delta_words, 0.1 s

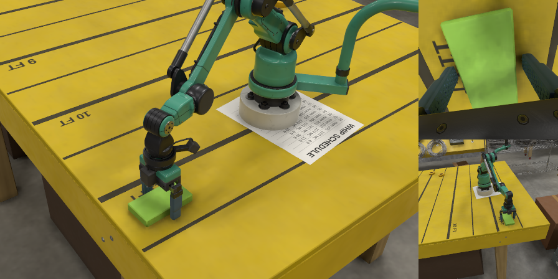R -64 680 693, 0 100 0, 67 0 -74, 76. Camera 696, 2 61 79, 100 -4 0

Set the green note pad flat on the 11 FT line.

R right 0 tipaway 0 close 40
